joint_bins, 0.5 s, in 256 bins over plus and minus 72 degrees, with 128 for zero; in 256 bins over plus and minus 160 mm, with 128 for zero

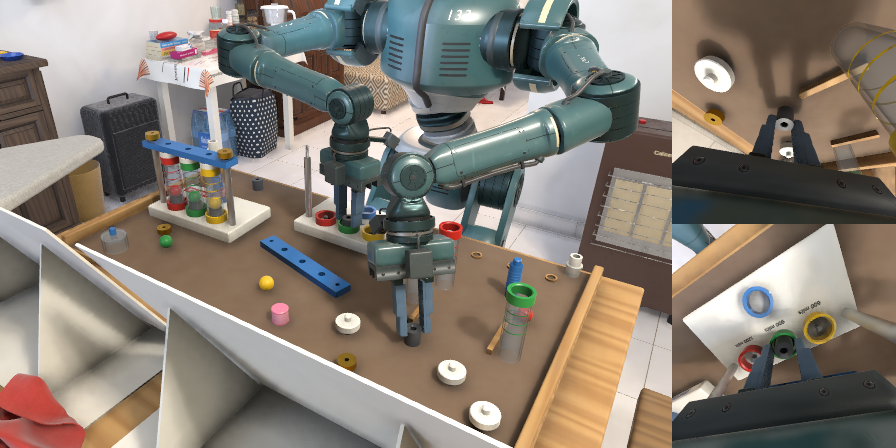R joints 87 15 -98 97 -94 82 -82, 412 2 65, 0 0 -100, 26 97 0, 31. L joints 85 30 -100 74 -112 77 -86, 600 228 42, 25 24 -94, -70 71 0, 23. Torso joints 360. Base. Camera 1152 466 526, -73 -49 -48, -55 83 0

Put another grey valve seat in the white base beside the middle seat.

130 128 131 124 132 131 133 71 128 128 128 128 128 128 128 0 128 128 128 128
